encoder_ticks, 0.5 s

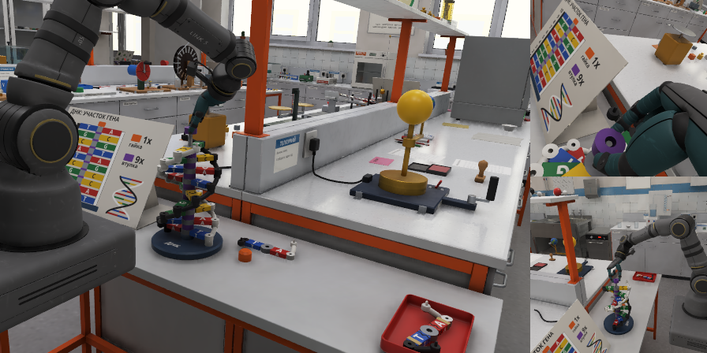R joints 3 18 -13 99 52 70 -71, 470 36 297, -28 32 -91, 75 66 0, 12, tips 13 22 104, 13 56 105, 5 38 53. Torso joints 573. Base. Camera -341 -646 487, 83 49 -27, 52 -85 7
2087,2254,1895,3180,2641,2844,1243,12,13,22,104,13,56,105,5,38,53,573,0,0,2048

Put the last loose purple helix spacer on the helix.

2094,2286,1904,3205,2664,2809,1195,10,13,21,104,13,57,105,5,37,53,573,0,0,2048
